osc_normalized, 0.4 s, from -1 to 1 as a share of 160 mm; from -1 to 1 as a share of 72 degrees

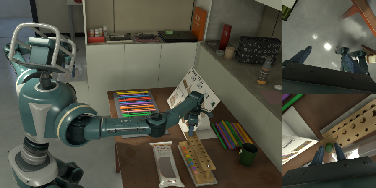R 605 -392 881, 2 -1 -100, -78 -62 -1, 35. L 353 441 972, 0 0 -100, 0 -100 0, 110. Base. Camera -355 -1002 1766, 59 62 -52, 74 -67 4

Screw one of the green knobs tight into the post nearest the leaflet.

[0.001, 0.000, 0.002, -0.003, 0.002, 0.356, 0.36, 0.000, 0.000, 0.000, 0.000, 0.000, 0.000, -1.00, 0.000, 0.000, 0.000]
